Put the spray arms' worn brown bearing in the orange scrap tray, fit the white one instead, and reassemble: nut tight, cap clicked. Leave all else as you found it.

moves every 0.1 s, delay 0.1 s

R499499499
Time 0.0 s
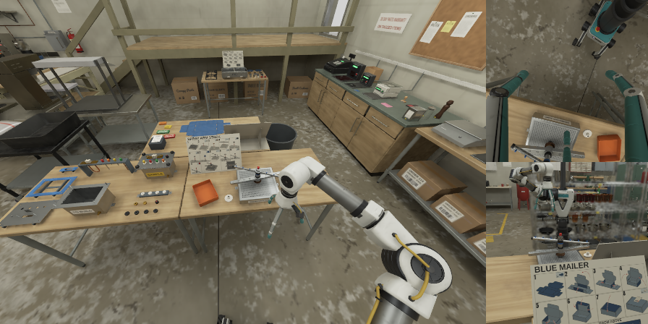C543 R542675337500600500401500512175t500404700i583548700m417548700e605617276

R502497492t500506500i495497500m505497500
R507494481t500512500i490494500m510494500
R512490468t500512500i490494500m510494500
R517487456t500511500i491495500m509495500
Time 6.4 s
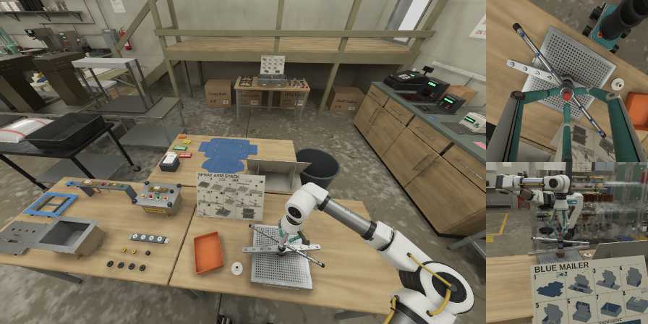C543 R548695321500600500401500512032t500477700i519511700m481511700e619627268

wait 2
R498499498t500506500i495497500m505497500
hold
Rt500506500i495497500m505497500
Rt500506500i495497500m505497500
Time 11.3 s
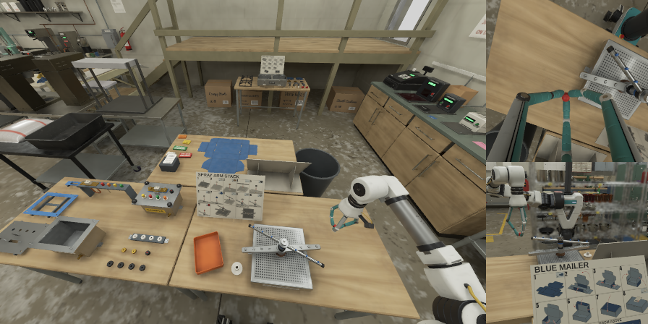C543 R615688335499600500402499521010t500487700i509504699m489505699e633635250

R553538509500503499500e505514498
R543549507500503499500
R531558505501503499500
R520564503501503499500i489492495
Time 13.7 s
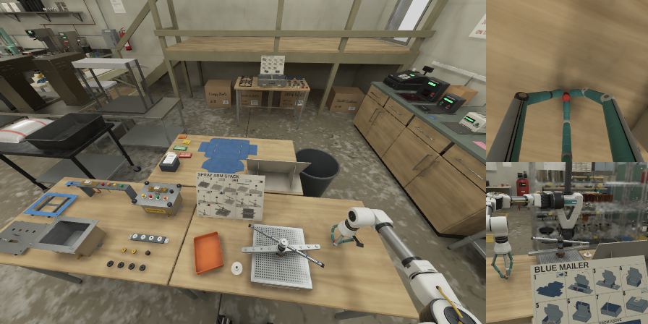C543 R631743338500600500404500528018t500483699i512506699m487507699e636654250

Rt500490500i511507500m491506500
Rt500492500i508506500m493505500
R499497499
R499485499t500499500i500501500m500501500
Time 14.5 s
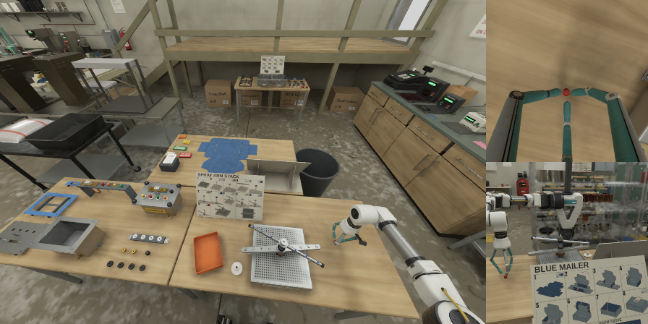C543 R631734338500600501404500528021t500481698i514508697m487508697e636651248

Rt500497502i505503503m494503503
hold
Ri501501500m499501500
hold
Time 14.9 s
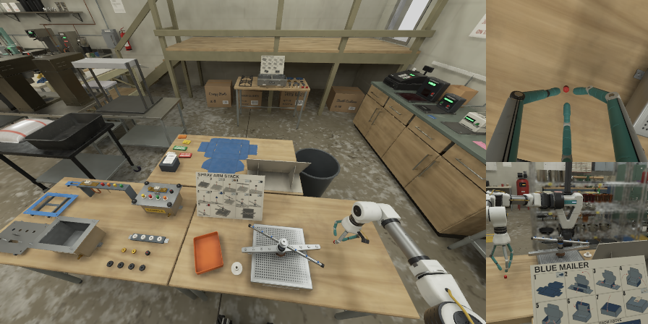C543 R630731338500600500404500528032t500477700i519511700m481511700e636650248

R499498499
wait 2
Rt500496501i503502501m497502501
Rt500479505i519511505m481511505
Rt500453505i541524505m459524505
Rt500447501i547527500m453527500
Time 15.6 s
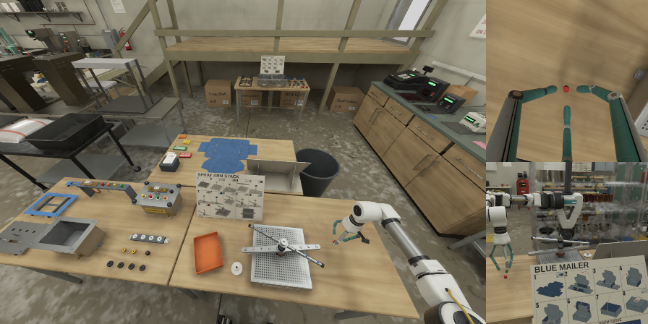C543 R631731338500600500404500528083t500451705i541524705m459524705e636650248

Rt500453495i542524495m458524495
Rt500474494m475514494
Ri511506497
Rt500497499
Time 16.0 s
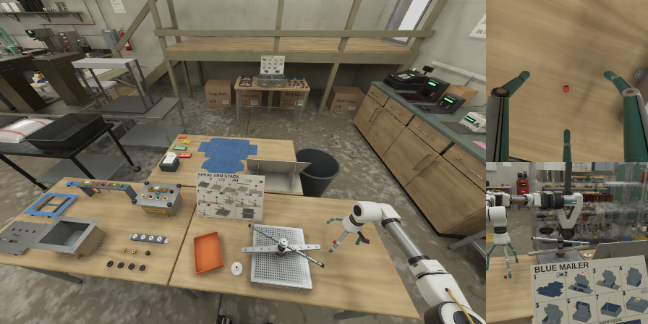C543 R631731338500600500404500528175t500404699i582547700m417548700e636650248

Ri501501499
R499490499t500507500i496498499m505497500
R499474499t500512500i491495500m510494500
R498455499500501499500t500512500i490494500m511494500
R497440499500502499500t500512500i490494500m510494500
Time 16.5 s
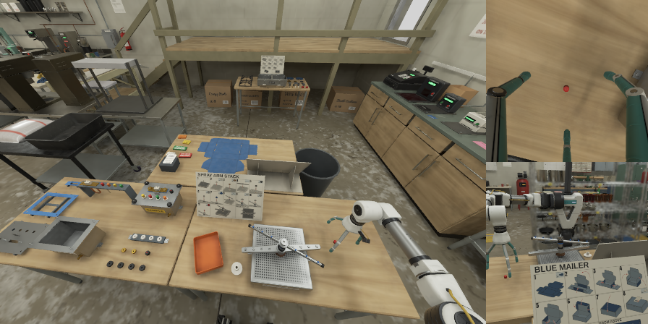C543 R631727338500600500404500528161t500414700i576544700m425543699e636649248

R492431498t500512500i490494500m511494500e494477503
R486428497499502500500t500512500i490494500m511494500e493474504
R475430494499503500500t500512500i490494500m511494500e493475503
R462437491t500512500i490494500m511494500e493478504
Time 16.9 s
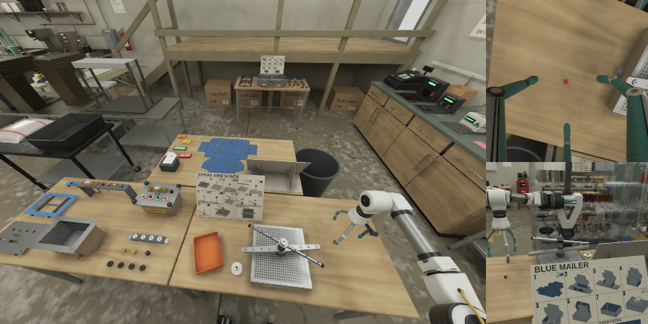C543 R627703338500600500405500531125t500432700i561535700m440535699e635641248

R450449489500503500500t500512500i490494500m511494500e494482503
R439461487500504500500t500512500i490494500m511494500e494485504
R432474486500504500500t500512500i490494500m510494500e494487505
R428485485499504500500t500512500i490494500m510494500e493489508
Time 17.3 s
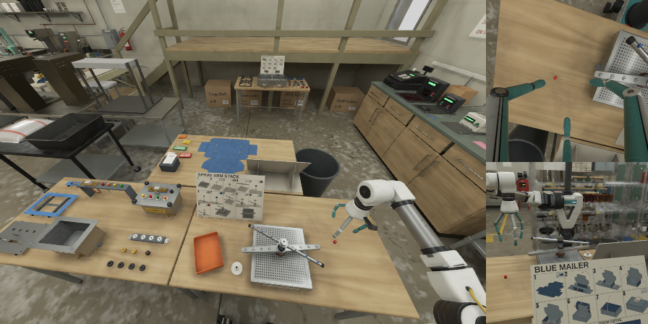C543 R613690334500600501406500534097t500446700i549528700m453528699e633635249

R426492484499503500500t500512493i490494500m510494495
R425497484499503501500t500512482i489494491m510494486
R425498484500503501500t500512471i489494481m510494475
R425499483500503501500t500510477i490494471m510494475
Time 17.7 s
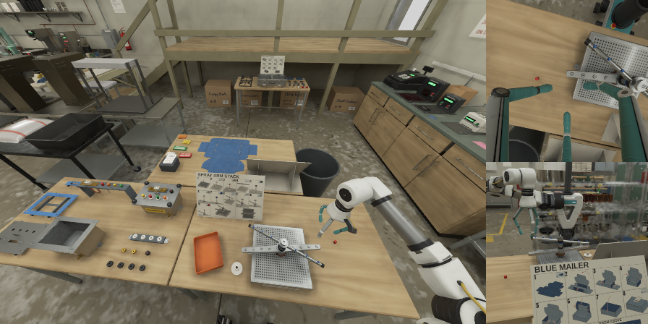C543 R586688329501600500408501538057t500466680i532518689m470518684e630631253

R425499483t500504488i493496478m503498487e484488521
R425499484500502501500t500502497i498499489m502499494e481486523
R427502484500503501500t500502499i499500499m501499497e479486524
R429509485500503501500t500501500i499500500m501499498
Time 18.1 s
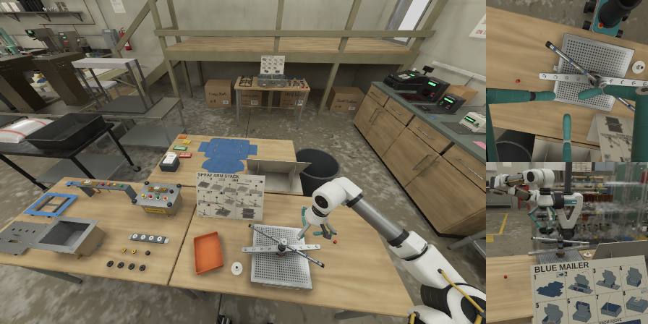C543 R566688325501600500409501540045t500471668i525515668m475515669e623627261

R442521487500503501500
R462534491i500500499
R481540494
R493539497
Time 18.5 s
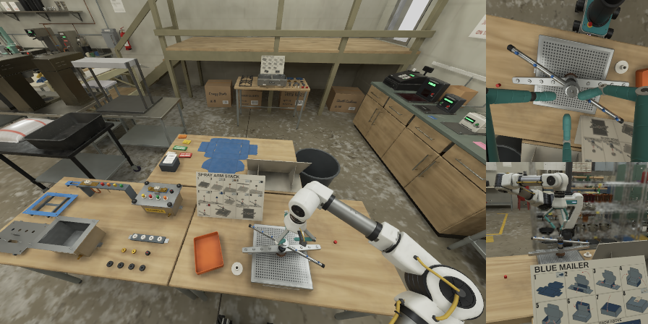C543 R549695321501600500410501543044t500472668i524514668m476514667e620627268

R498532498
R499524499
R499516499500500500500
hold
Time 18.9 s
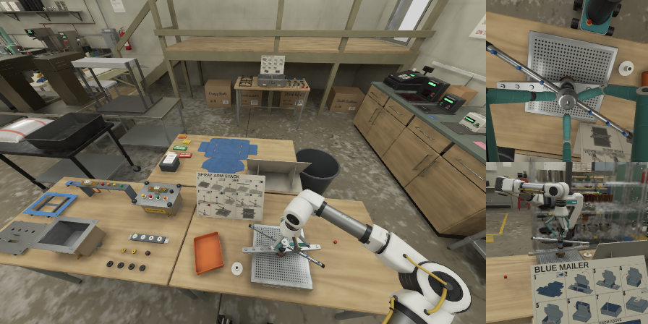C543 R548705321500600500410500543044t500472668i525515668m476514667e620631269

hold
hold
hold
Rt500503500i497498500m502499500
Rt500505500i496497500m504498500
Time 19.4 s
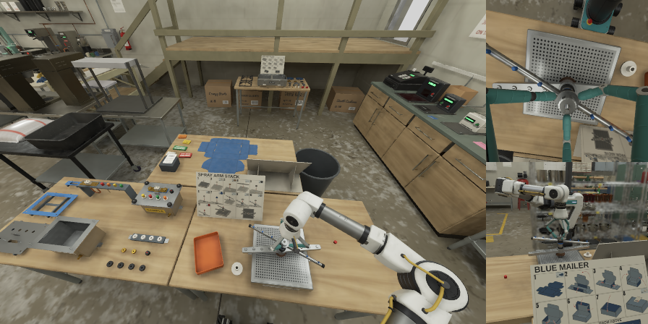C543 R548707321500600500410500543044t500472668i525515668m476514667e620631269

Rt500505500i496497500m504498500
Rt500505500i496497500m504498500
Rt500505500i495498500m504498500
Rt500505500i495498500m504498500
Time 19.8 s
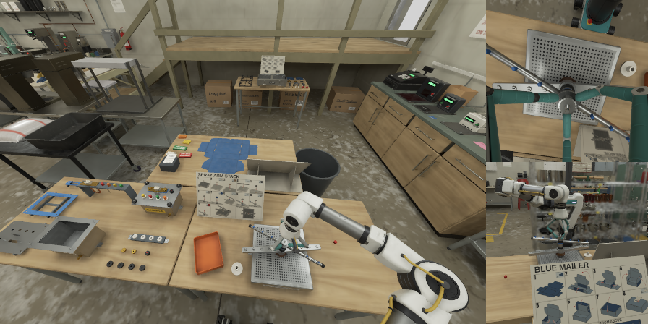C543 R548707321500600500410500543031t500479668i519511668m480511667e620631269

Rt500501500i499500500m499500500
Rt500506496i492495496m508495496
Rt500513491i484491490m516491490
Rt500514492i484490490m517490490
Rt500512493i485492491m515491491
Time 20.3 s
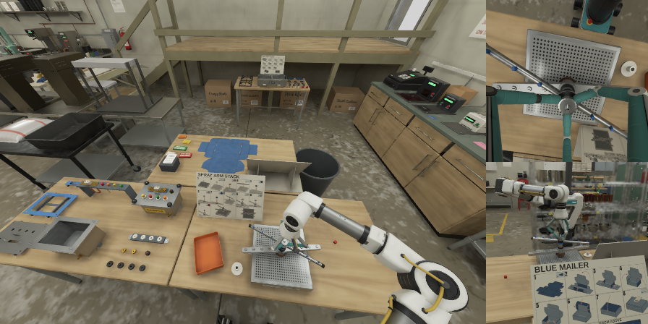C543 R548707321500600500410500543025t500482666i517509667m483510666e620631269

R498498499500496500500t500511494m514491493
R498498499500492500500
R498498499500489500500
R499498499500487500500e501499498
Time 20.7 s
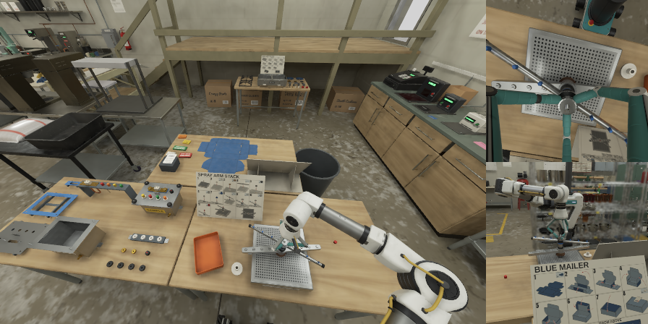C543 R548707320500600500407500537025t500482666i516510667m482509666e620632269

R499498499500485500500
R499498499500484499500t500512493i486490491m517493491
R499498500500484499500t500514492i485488490m520492490
R498498500500484500500t500515491i483486488m522492488
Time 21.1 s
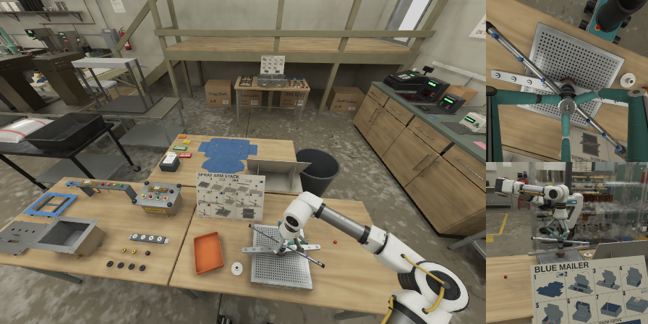C543 R548707320500600500402500521025t500483666i515512666m481508666e620631269

R498498499500483500500t500516490i483484487m523492487
R498498499500482500500t500516491
R498498499500479500500i484483488m524494488
R498498500500476500500
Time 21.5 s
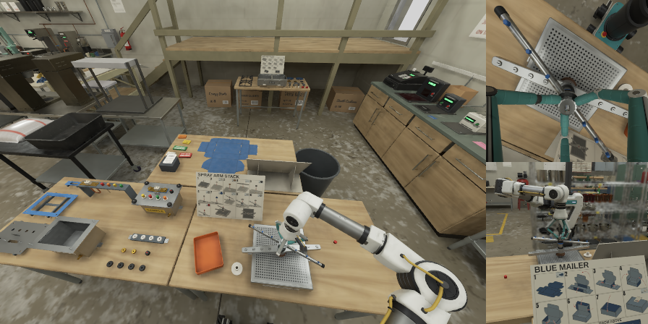C543 R548707320500600500400500503025t500483666i513513666m481506666e620632269

R498498500500472500500i485482488m525495487
R498498499500468499500
R498498499500462499500
R498498498500455499500e503506500
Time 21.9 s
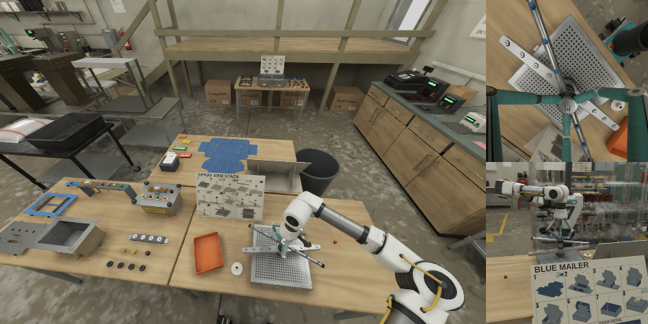C543 R548707321500600500407500464024t500483666i518508666m484511666e620634269

R498498497500446500500i480486487m521491488
R498498497500438500500
R499498497500432500500e502509500
R499498497500430500500
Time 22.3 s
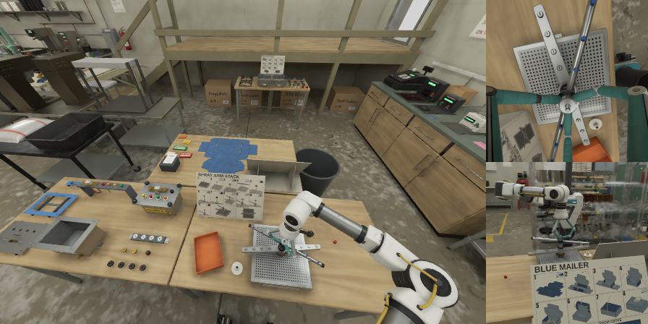C543 R548708321500600500442500419024t500482666i518508666m485511666e621637271

R499498497501429500500
R500498497501429500500i479488487m519490488e504510499
R500498497501429500500
R500498497500429500500e503507499
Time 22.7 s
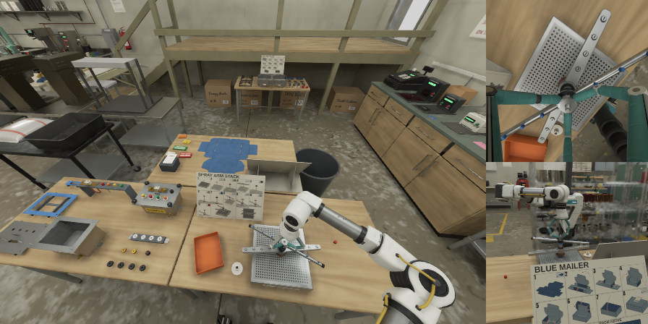C543 R548707321500600500516500401024t500482666i518508666m485510666e621639271

R500498497500429500500
R500498498500429500500
R500498498500429500500
R501498498500429500500e503508499
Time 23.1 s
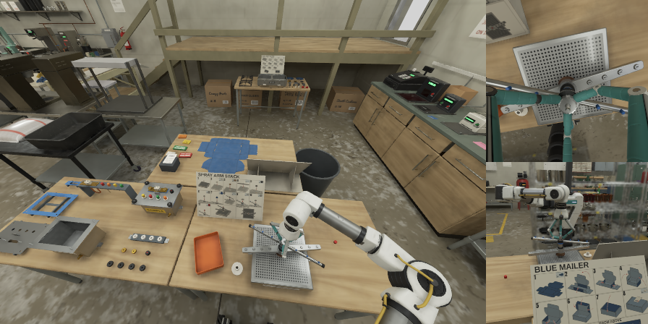C543 R548707321500600500581500442024t500482666i518508666m485510666e621641272

R501498498500429500500
R501498498500429500500
R500498499500429501500e503508499
R500498499500429501500
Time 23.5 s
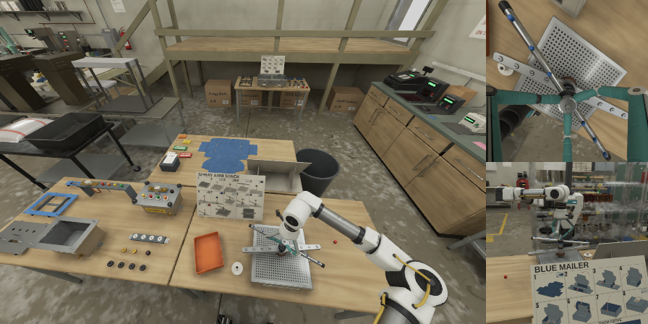C543 R548707321500600500599500516024t500483666i518509666m485510666e622643272

R500498499500429500500
R500498499500429500500e501505500
R500498499500429500500
R499498499500429500500i478488487m519489489
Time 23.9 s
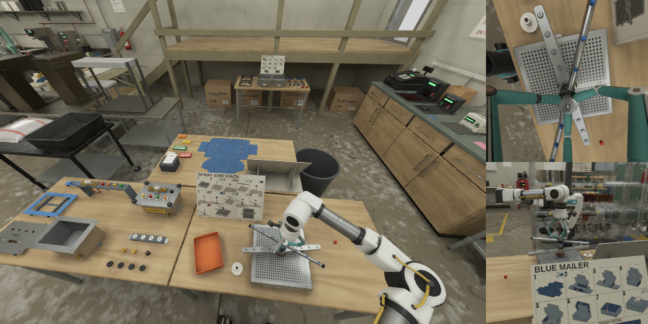C543 R548707321500600500558500581024t500483666i518509666m485510666e622645272

R499498499500429500500
R499498499500429500500e500506501
R499498499500429500500
R499498499500433500500
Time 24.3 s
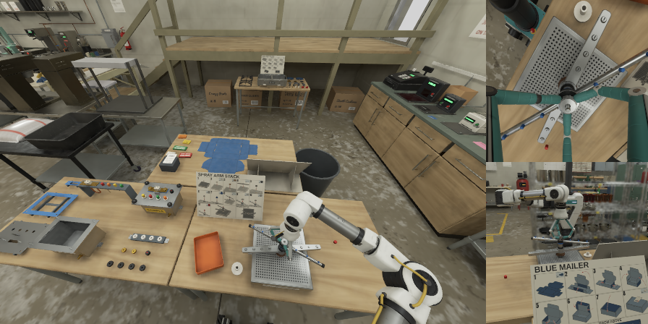C543 R548707321500600500483500599024t500483666i517510666m484510666e622647273

R499499499500451500500
hold
Rt500513494i481488488m518491490
R498498499t500510496i485490491m514494493
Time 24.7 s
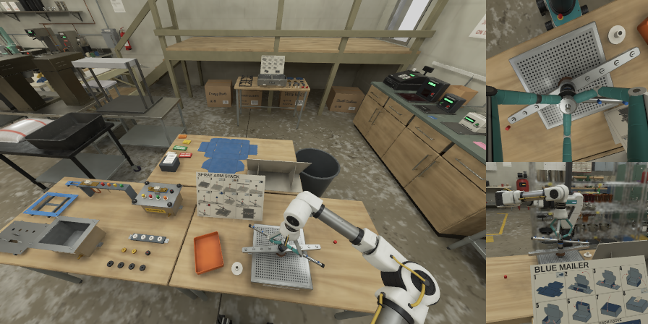C543 R548707321500600500445500583024t500483666i517510666m484510666e622648273

hold
hold
R498499499500501500500t500508496i488493493m511495494
R498499499500507500500t500503498i496497498m504498498
R499499499500526500500t500499500i500500501m500500501
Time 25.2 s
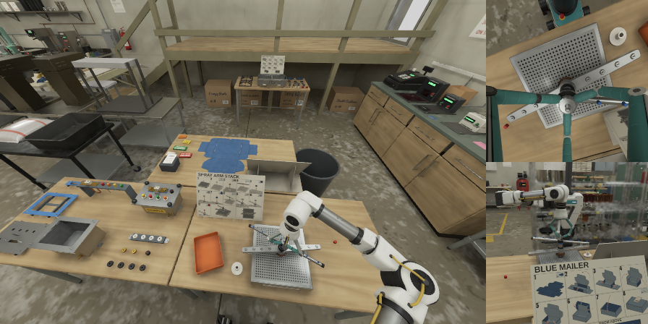C543 R548707321500600500445500583025t500482666i517509667m483510666e621648273

R499499499500547499500t500499500i501500500m499500500e502496497
R499499499500562499500t500498500i501501500m499501500
R499499499500570499500t500498500i501502500m498501500
R499499499500572500500t500497499i502502499m497501499e502494496
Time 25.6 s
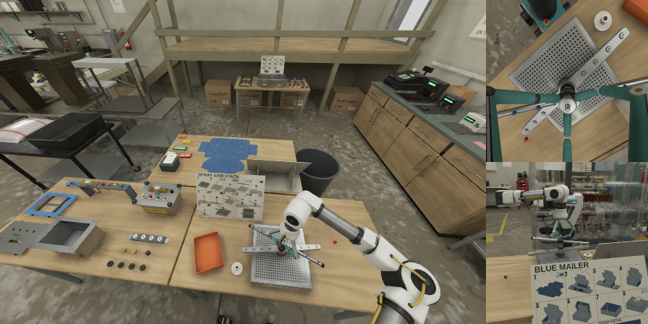C543 R548707321500600499491501600031t500479667i520510668m482511667e621647273

R499499499500573500500t500498500
R499498499501574500500t500498500i501501500m499501500
R499499499500574500500t500499501
R499498499500574500500t500499501m500500501e502495496
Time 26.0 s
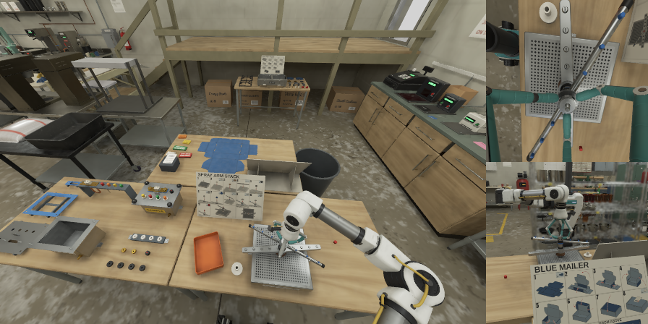C543 R548707321500600500566500575036t500476666i522512667m479513667e622645272

R498499499500574500500t500499501m499500501
R498499499500574499500
R498499499500574499500e501494497
R499498499500573500500
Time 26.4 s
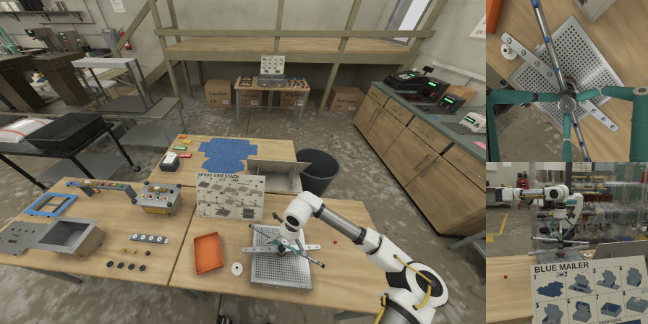C543 R548707321500600500600500493037t500475667i521512667m478513668e621643272

R499498499501573500500e502493495
R499499499500574500500
R499499499500574500500e501492496
R499499499500574500500
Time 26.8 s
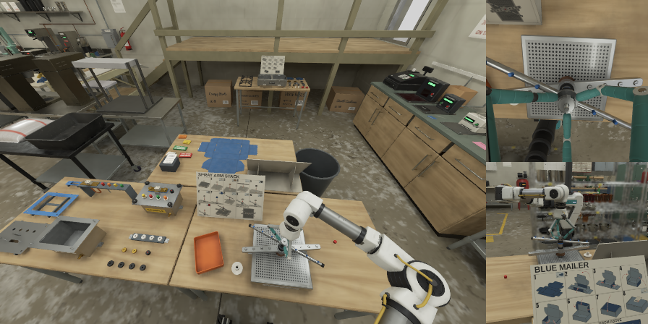C543 R548708321499600500571500429037t500475667i521512667m478513668e622641272

R499499499500574499500
R499499499500574499500e501492497
R498499499500573500500
R499499499500573500500
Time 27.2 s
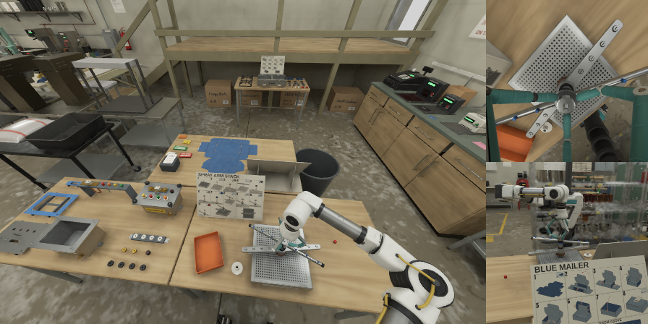C543 R548707321500600500496500400037t500475667i521512667m478513668e621638271

R499498499500573500500
R499499499500574500500e499492497
R498499500500574500500
R498499499500574500500
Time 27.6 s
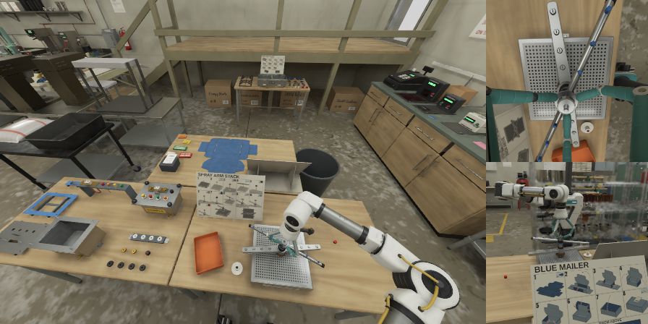C543 R548707321500600500425500434037t500475667i521512667m478513668e621635270

R499499499500574500500e499490496
R499499499500574500500
R499498499500570500500
R499498499500551500500
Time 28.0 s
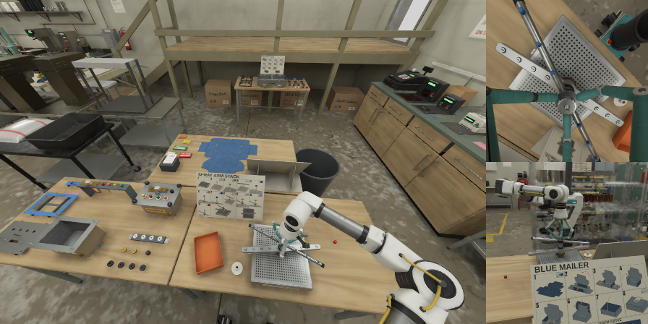C543 R548707321500600500402500520037t500475667i521512667m478513668e620632269

R499498499500529500500
hold
hold
hold
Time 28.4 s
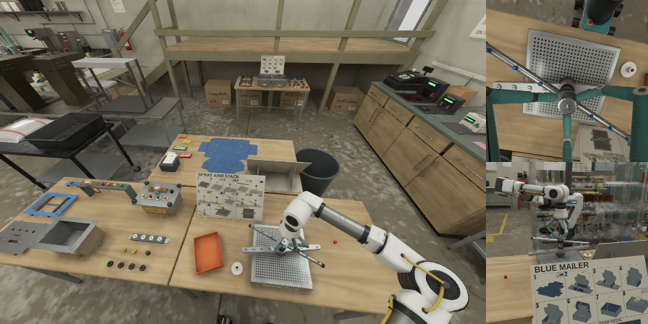C543 R548707321500600500410500543037t500475667i521512667m478513668e620631269

hold
R498499499500499500500t500503500i498499500m502498500
R498499499500497500500t500505500i496498500m504497500
R499499499500493500500t500505500i496498500m504497500
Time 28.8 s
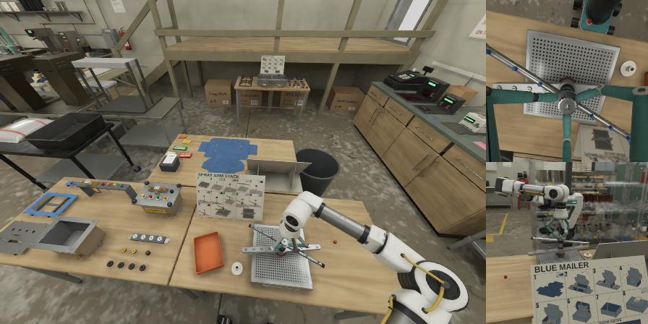C543 R548707321500600500409500542030t500479667i519511667m481511668e620631269

R499499499500486500500t500505500i496498500m501500500
R499499499500469500500t500501500i500500501m501500499
R499499499500451500500t500502498i497498498m505498497
R498499500500437500500t500505497i494496496m509496496e502507501
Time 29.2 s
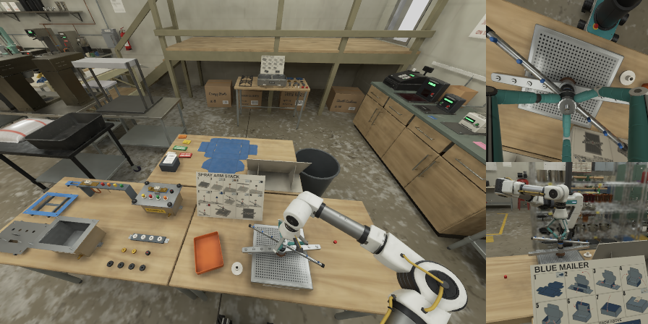C543 R548707321500600500401500515029t500480668i518511668m480510668e620632269

R498499500500431500500
R498498499501428499500
R498498499501427500500t500506497i493497497
R498498499501427500500i492497496m509496496
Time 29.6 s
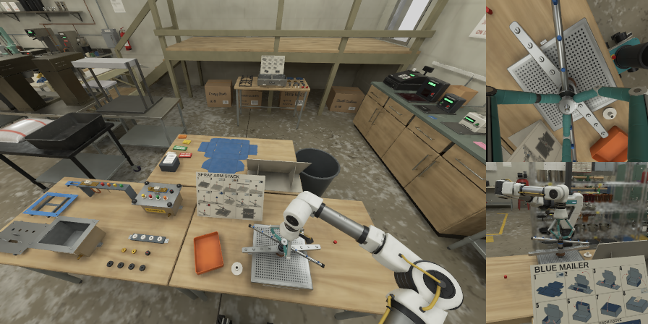C543 R548707321500600500419500442027t500481667i517509667m482510667e621635270

R498498498500427500500t500507496i492496496e504509500
R498498498500427499500
R498498498500427499500
R498498498500427500500
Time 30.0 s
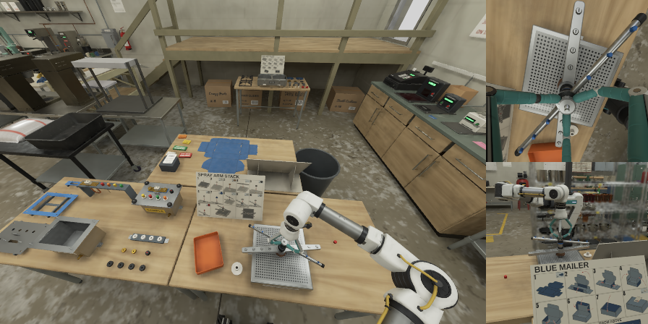C543 R548707321500600500486500401027t500481667i517509667m482509667e621638271

R498498498500427500500e503509500
R499498498501427500500
R499498498501427500500
R499498497501427500500e502506499
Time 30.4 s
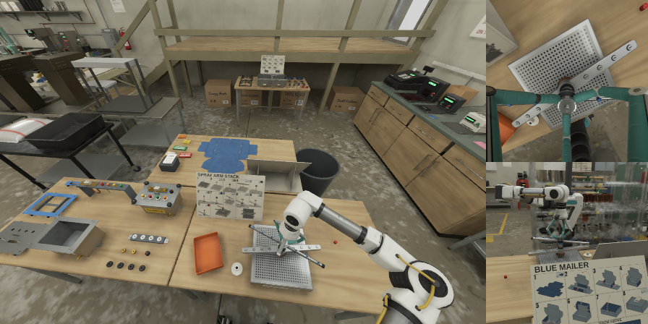C543 R548707320500600500562500422027t500481667i517509667m482510667e621640271

R499498497500427500500
R499498497500427500500
R499499498500427500500i491498496
R500498498500427500500
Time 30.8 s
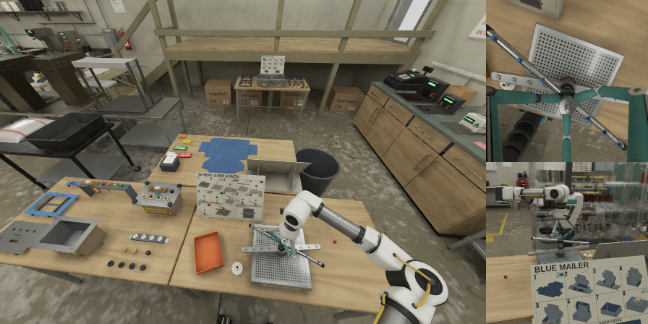C543 R548708321500600499600500491027t500481666i518509667m482510667e621643272

R500498498501427500500e503508499
R500498498501428500500
R500498498500428500500
R500498498500427500500e502506499
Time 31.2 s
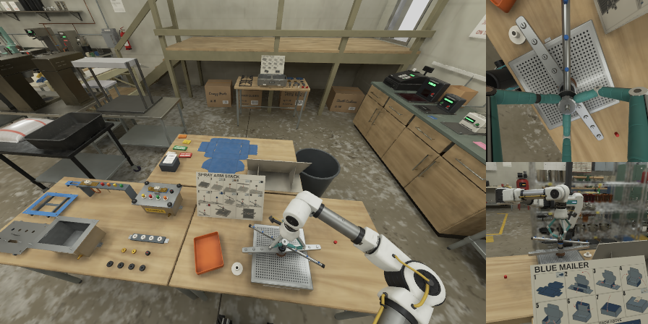C543 R548707320500600500576500565027t500481666i517510667m482510667e622644272

R500498499500427500500
R500498499500427500500
R500499499500427500500e502506499
R500498499500427500500
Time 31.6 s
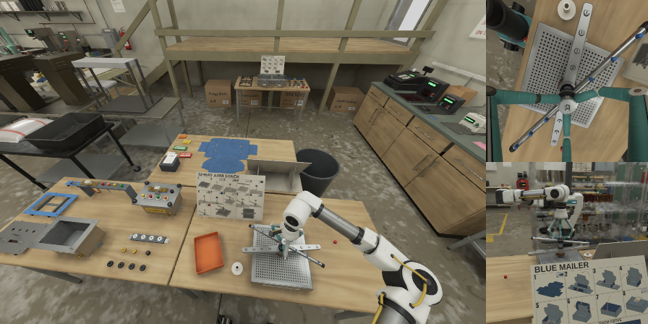C543 R548707321500600500495500600027t500481666i517510667m482510667e622647273

R500498499500431500500
R500498499500450500500
R499498500500471500500
hold
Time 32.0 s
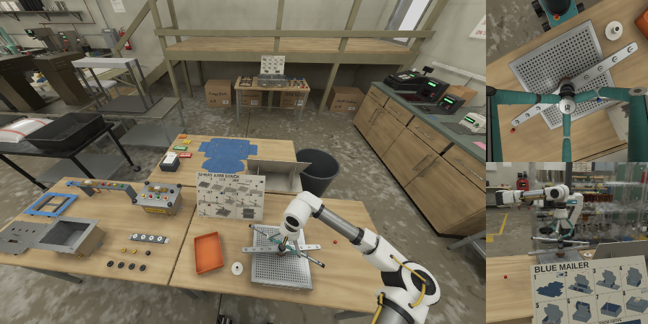C543 R548707321500600500447500585027t500481666i517510667m482510667e622648273

hold
hold
hold
R499498499499502500500t500504498i493497497m507497497
R499498499499508500500t500501499i498499499m502499499
